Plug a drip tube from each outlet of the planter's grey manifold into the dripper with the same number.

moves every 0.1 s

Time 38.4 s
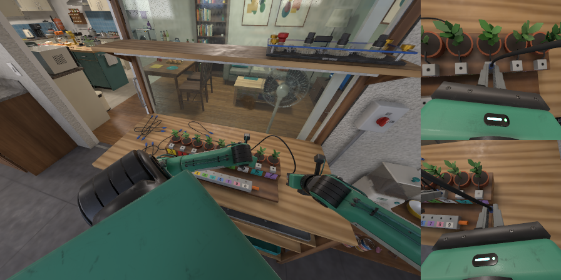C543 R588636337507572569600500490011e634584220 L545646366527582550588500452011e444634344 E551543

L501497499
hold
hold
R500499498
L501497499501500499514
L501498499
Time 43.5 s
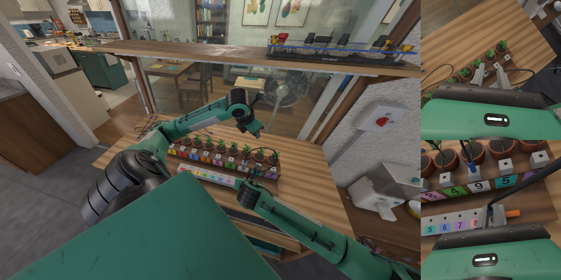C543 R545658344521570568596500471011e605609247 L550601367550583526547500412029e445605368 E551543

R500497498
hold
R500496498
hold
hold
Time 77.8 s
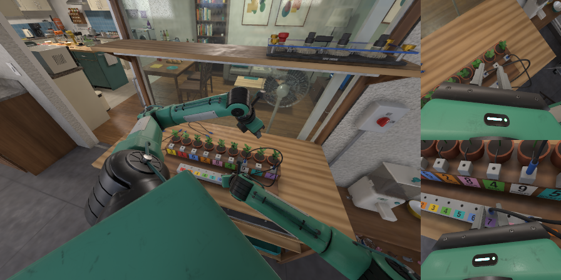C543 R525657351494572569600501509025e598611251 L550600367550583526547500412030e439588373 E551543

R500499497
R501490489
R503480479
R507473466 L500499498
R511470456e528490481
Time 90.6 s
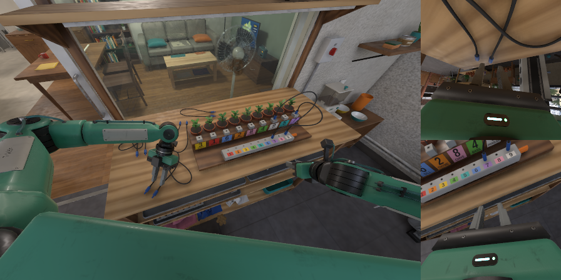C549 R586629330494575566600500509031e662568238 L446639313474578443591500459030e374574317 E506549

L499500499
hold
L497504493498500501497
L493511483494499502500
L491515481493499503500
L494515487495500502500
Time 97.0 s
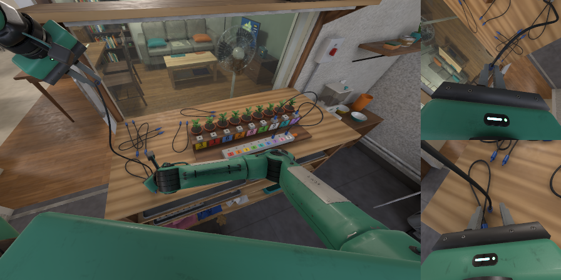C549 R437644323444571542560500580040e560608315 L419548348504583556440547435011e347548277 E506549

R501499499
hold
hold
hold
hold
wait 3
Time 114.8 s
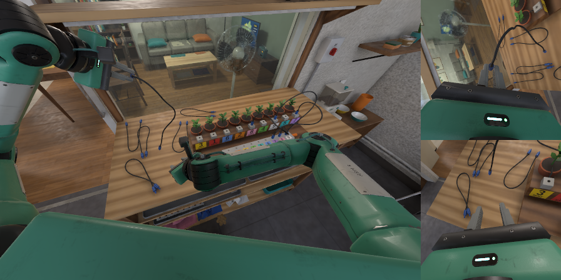C549 R468621324447566553571500571040e586592319 L440549358524562575469578445011e358573298 E506549

hold
hold
hold
hold
hold
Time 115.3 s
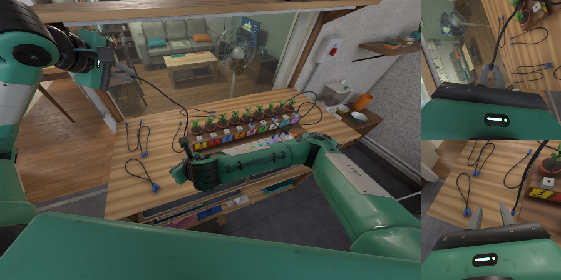C549 R468621324447566553571500571040e586592319 L440549358524562575469578445011e358573298 E506549

L501499498
hold
hold
hold
hold
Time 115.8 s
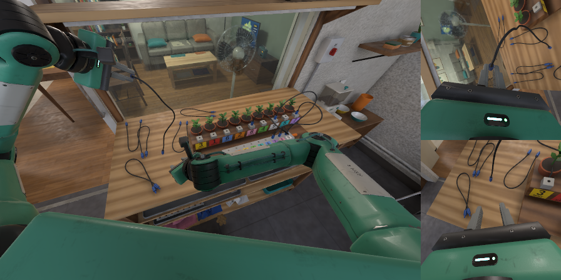C549 R468621324447566553571500571040e586592319 L440549358524562575469578445011e358573298 E506549

hold
hold
hold
hold
hold
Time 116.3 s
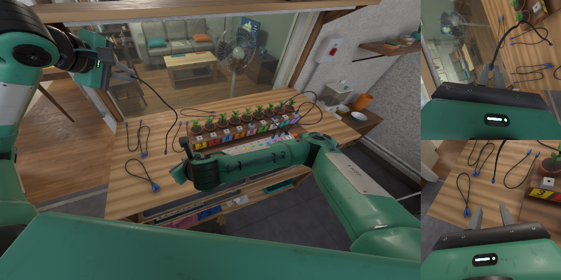C549 R468621324447566553571500571040e586592319 L440549358524562575469578445011e358573298 E506549

hold
hold
hold
hold
hold
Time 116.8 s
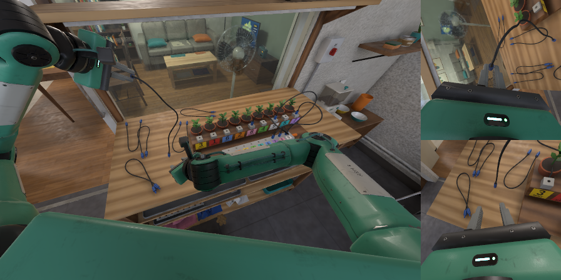C549 R468621324447566553571500571040e586592319 L440549358524562575469578445011e358573298 E506549

hold
hold
hold
hold
hold
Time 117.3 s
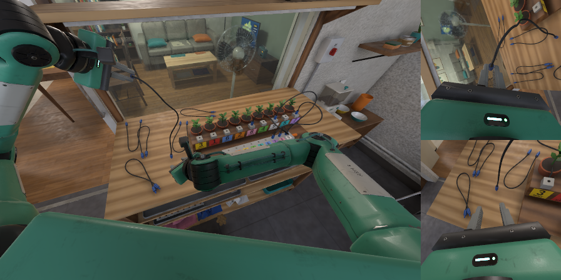C549 R468621324447566553571500571040e586592319 L440549358524562575469578445011e358573298 E506549

hold
hold
hold
hold
hold
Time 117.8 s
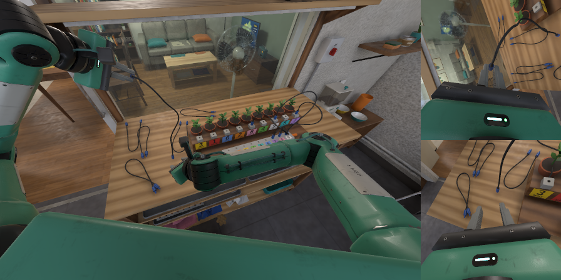C549 R468621324447566553571500571040e586592319 L440549358524562575469578445011e358573298 E506549

hold
hold
hold
hold
hold
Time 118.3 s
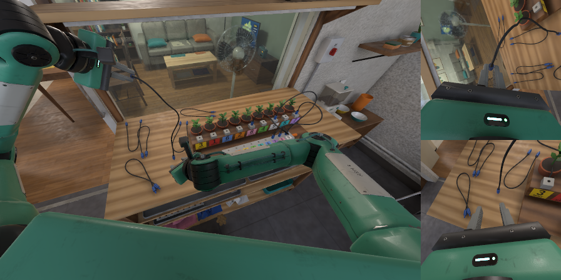C549 R468621324447566553571500571040e586592319 L440549358524562575469578445011e358573298 E506549

hold
hold
hold
hold
hold
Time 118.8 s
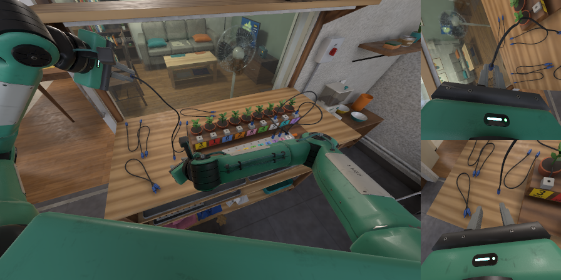C549 R468621324447566553571500571040e586592319 L440549358524562575469578445011e358573298 E506549

hold
hold
hold
hold
hold
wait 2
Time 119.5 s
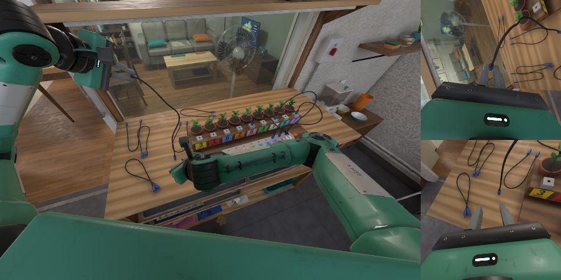C549 R468621324447566553571500571040e586592319 L440549358524562575469578445011e358573298 E506549

R497509511499501500500
R492519523498502498500e496502501
R488527533497503497500e489502502
R485532538497503497500e485505501
R484534535497502498500
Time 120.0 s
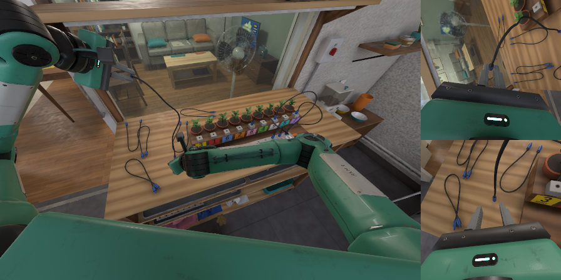C549 R463632338452571552574500568040e582594320 L440549358524562575469578445011e358573298 E506549

R484530528498501499500
R488521518
R492512509
R497505503
R500501499501500500460
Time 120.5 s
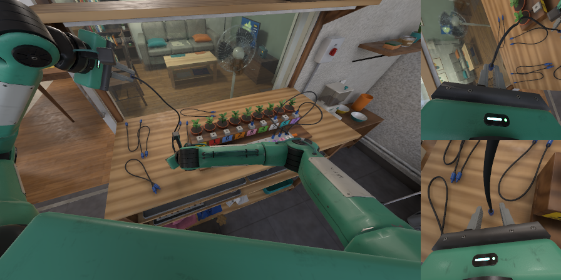C549 R457643347453572551574500567040e576598319 L440549358524562575469578445011e358573298 E506549

R501499499
R501499499500500500500
hold
hold
hold
R502484499
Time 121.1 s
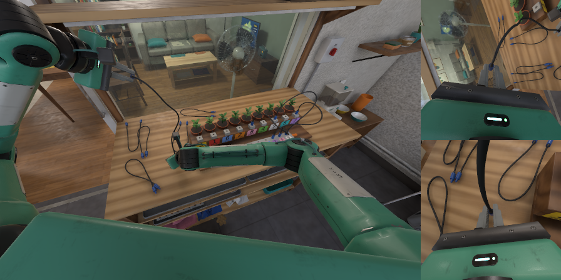C549 R457643347453572551574500567011e576599319 L440549358524562575469578445011e358573298 E506549

R504467500500501500500e502480508
R509453501500502500500e505473510
R515446503500503500500e509471509
R519442505500503500500e512468508
R520441506500504500500e513466507
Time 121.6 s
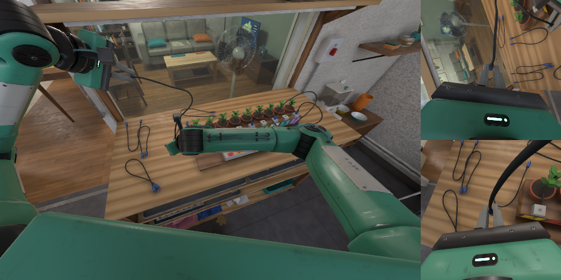C549 R463618349456572553577500564011e580584323 L440549358524562575469578445011e358573298 E506549

R521442506500504500500e513465506
R522443505500504499500 L503500498500499500500
R525447506500504499500 L511506497498496497500
R530454508501504500500 L523514496496493493500
R540469511501504501500 L536524495494488490500
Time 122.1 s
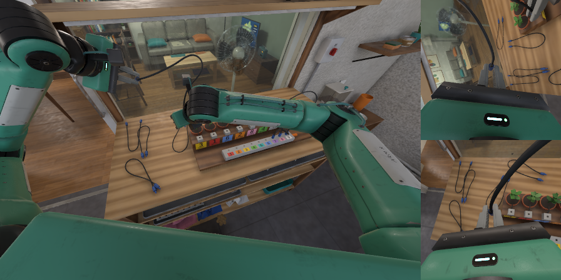C549 R476589353460572557582499558011e590567325 L445552357523563574476577441011e362574303 E506549

R550483513500504500500e542492487 L545530494493485487500e531511532
R557494515500504500500e548497482 L551532493493483485500e531503531
R559498514500504500500e549502477 L551532492493482485500e531494531
R559500514500504500500e549504473 L550533491493482484500e534494530
R559499514501504500500e546503471 L549533492494482484500e538497529
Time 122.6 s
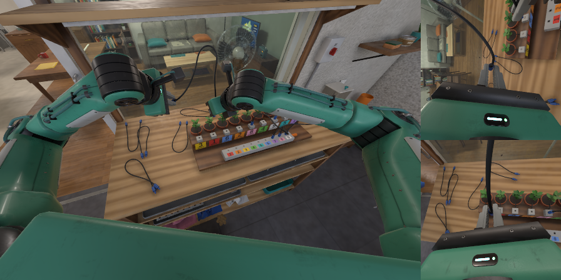C549 R506585362464572559586500551011e615566314 L471570354517567572518570431011e379575320 E506549

R560499515501505500500e545502468 L549534492495482484500e541494528
R560499515500505500500 L550534492495482484500e544493526
R559499514500504500500 L551533492495481484500e547497526
R559499515501504500500 L550533493496481484500e553500522
R559499515501504500500 L550534493496481484500e553499519
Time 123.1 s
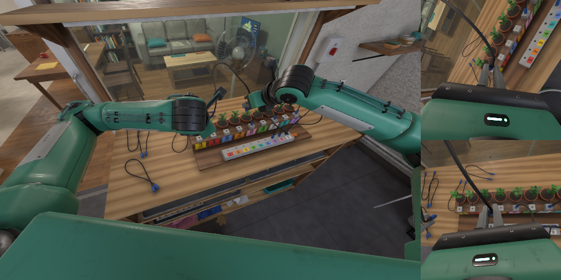C549 R539585371469571563590500544011e637566295 L499590351512568572561552440011e406573335 E506549

R558500515500504500500 L550533492496482484500e553505514
R553506515500505500500 L549533492496482484500e555510509
R547513516501505500500 L549533493497481484500e555520504
R537529516501504500500 L549533494497481484500e553531498
R528541518501504500500 L549533494497481484500e552536492
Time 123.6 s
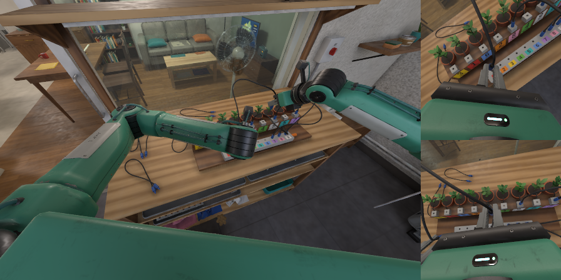C549 R567592380474571565593500537011e647569281 L527609348507570571590526466011e437582339 E506549

R519546521501504500500 L548532495498482484500e549536487
R512546524501503500500 L546531498498483485500e545533484
R502539526501502500500 L537527510498486488500e532524486
R494531526 L526523522499490491500e519516490
R492521519 L513516532500495494500e505505497
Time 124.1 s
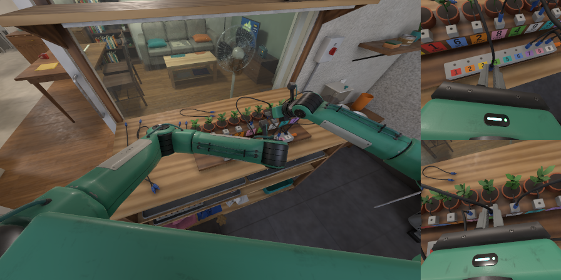C549 R572616394477570567594500533011e643578284 L550626352503571570600503494011e458596332 E506549

R494512510 L504510535500498497500
R497504503 L500504528
L498501517
L498499508
hold
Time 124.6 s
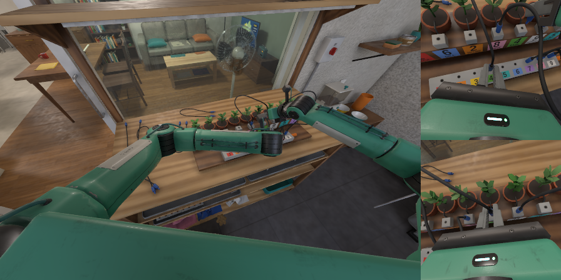C549 R571619397477570567595500533011e641580286 L552629364503571570600500495011e457596333 E506549

hold
hold
hold
hold
R498498499 L498499499
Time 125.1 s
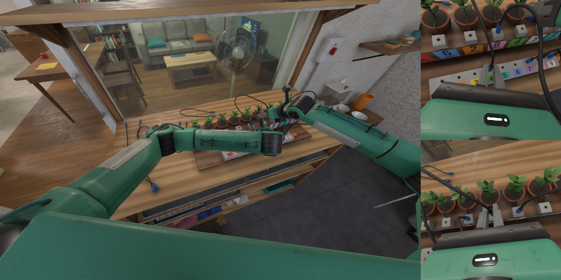C549 R571619397477570567595500533011e641580286 L551629364503571570600500495011e457596333 E506549

R496498499 L497499499
L497499499
hold
hold
R500504499 L500503500
